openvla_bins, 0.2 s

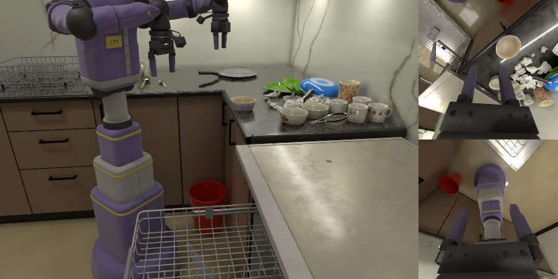R -147 -220 976, 1 91 41, -64 32 -70, 68. L 44 -379 1236, 2 91 42, 68 -32 66, 35. Camera 1301, -1 -91 -41

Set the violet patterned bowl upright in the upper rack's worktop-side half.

127 128 128 128 128 128 255 136 153 149 130 153 132 131
